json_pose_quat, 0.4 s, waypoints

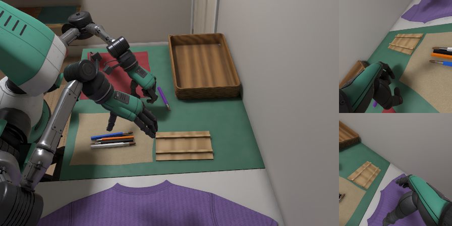R 473 -153 234, 0 0 -100, 100 0 0, 96, tips 15 -12 123, 21 106 124, 4 106 125, -13 107 122, -28 104 102. L 475 178 44, -3 0 -100, -91 41 3, 15, tips 17 -26 106, 17 -67 108, 7 -44 74, -10 -40 66, -21 -39 60. Base. Camera 589 -859 937, -1 74 -68, 100 2 0
{"right": {"position": [0.473, -0.153, 0.234], "rotation": [0.001, -0.707, -0.707, 0.000], "gripper": 0.096, "thumb": [0.015, -0.012, 0.123], "index": [0.021, 0.106, 0.124], "middle": [0.004, 0.106, 0.125], "ring": [-0.013, 0.107, 0.122], "little": [-0.028, 0.104, 0.102]}, "left": {"position": [0.475, 0.178, 0.044], "rotation": [0.012, 0.543, -0.839, -0.009], "gripper": 0.015, "thumb": [0.017, -0.026, 0.106], "index": [0.017, -0.067, 0.108], "middle": [0.007, -0.044, 0.074], "ring": [-0.010, -0.040, 0.066], "little": [-0.021, -0.039, 0.060]}, "base": [0.000, 0.000, 0.000]}

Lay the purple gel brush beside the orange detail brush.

{"right": {"rotation": [0.000, -0.707, -0.707, 0.000]}, "left": {"position": [0.510, 0.240, 0.045], "rotation": [-0.030, 0.718, -0.696, 0.020], "index": [0.017, -0.068, 0.108], "middle": [0.007, -0.044, 0.073], "ring": [-0.010, -0.041, 0.065]}}
